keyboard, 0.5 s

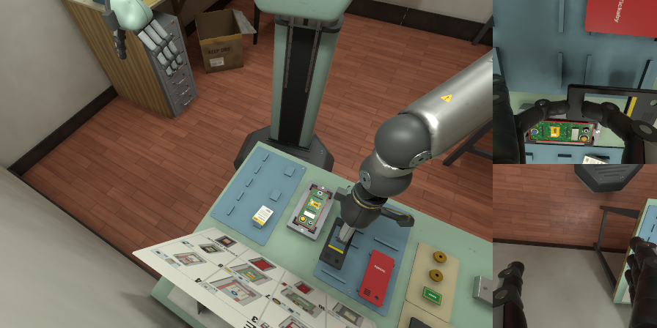R -258 374 554, 0 100 0, 93 0 -36, 126, tips 0 -75 145, 23 74 147, 0 74 147, -23 74 147. L 209 607 215, 0 100 -1, -51 -1 -86, 12, tips 0 16 129, 23 -90 140, 0 -13 131, -23 -90 138. Base. Camera 660, -4 84 54, 100 5 0

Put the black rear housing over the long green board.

L> a33 f7 w87 j1 x12 ring 0 3 2
